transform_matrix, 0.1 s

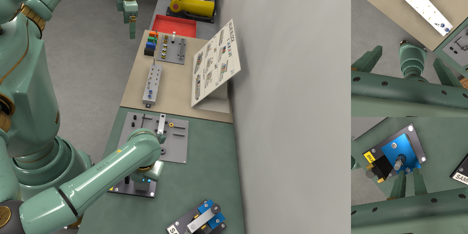R 481 -348 973, 1 7 -100, 88 -47 -2, 17. L 466 240 1146, 0 0 -100, 17 -98 0, 110. Base. Camera 447 -652 1653, 20 61 -76, 98 -16 13
right matrix: 0.468 0.884 0.011 0.481 0.881 -0.467 0.072 -0.348 0.068 -0.024 -0.997 0.973; gripper: 0.017
left matrix: 0.985 0.173 -0.002 0.466 0.173 -0.985 -0.003 0.240 -0.002 0.003 -1.000 1.146; gripper: 0.110
base: 0.000 0.000 0.000

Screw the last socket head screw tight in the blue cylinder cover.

right matrix: -0.012 1.000 0.009 0.482 0.997 0.012 0.070 -0.344 0.070 0.010 -0.998 0.970
left matrix: 0.985 0.173 -0.001 0.466 0.173 -0.985 -0.003 0.240 -0.002 0.003 -1.000 1.146
